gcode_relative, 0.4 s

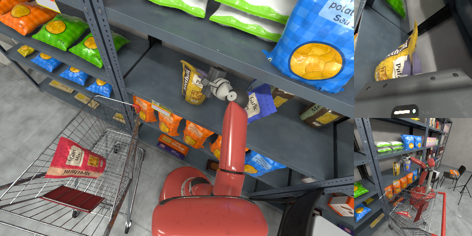R 473 -64 1074, 93 15 -34, 37 -32 87, 2. Camera 43 245 1594, 42 -24 -87, -33 -94 10

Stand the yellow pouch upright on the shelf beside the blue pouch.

G91 G1 X9.5 Y-9.5 Z-0.3 A0.1 B0.4 C0.0 S32.6
